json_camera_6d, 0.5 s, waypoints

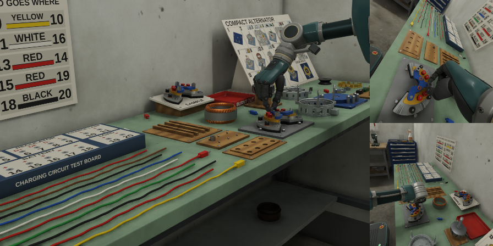R 258 -50 1324, 5 96 26, -86 17 -48, 1, tips 13 35 124, 16 58 125, 7 44 68, -10 40 60, -21 40 54. Base. Camera 368, -4 -96 -27
{"arm": {"position": [0.258, -0.050, 1.324], "rotation": [0.505, 0.202, -0.839, -0.862, 0.174, -0.476], "gripper": 0.001, "thumb": [0.013, 0.035, 0.124], "index": [0.016, 0.058, 0.125], "middle": [0.007, 0.044, 0.068], "ring": [-0.010, 0.040, 0.060], "little": [-0.021, 0.040, 0.054]}, "base": [0.000, 0.000, 0.000]}

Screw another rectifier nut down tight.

{"arm": {"position": [0.258, -0.050, 1.323], "rotation": [-0.236, 0.263, -0.936, -0.971, -0.016, 0.240], "gripper": 0.000, "thumb": [0.017, 0.045, 0.121], "index": [0.018, 0.049, 0.122], "middle": [0.007, 0.044, 0.064], "ring": [-0.011, 0.042, 0.057], "little": [-0.021, 0.041, 0.051]}, "base": [0.000, 0.001, 0.000]}
